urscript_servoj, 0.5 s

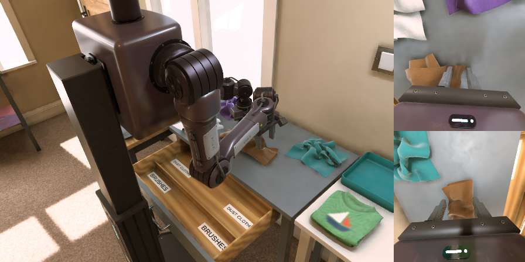R joints 2 -3 -10 99 -29 -97 -51, 458 -110 890, 9 0 -100, -100 0 -9, 65. L joints 21 -4 -16 65 -22 -85 -72, 528 73 817, 0 0 -100, 94 -34 0, 34. Torso joints 847. Base. Camera -242 -682 1613, 45 67 -59, 78 -61 -10
servoj([0.0325, -0.0510, -0.1778, 1.7280, -0.5018, -1.6931, -0.8956]) # right
rq_move(105) # right
servoj([0.3597, -0.0736, -0.2728, 1.1324, -0.3826, -1.4878, -1.2606]) # left
rq_move(177) # left
set_torso([0.847])
set_base([0.000, 0.000, 0.0000])

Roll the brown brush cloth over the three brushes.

servoj([0.3634, -0.0717, -0.2793, 1.1169, -0.3790, -1.4741, -1.2589]) # left
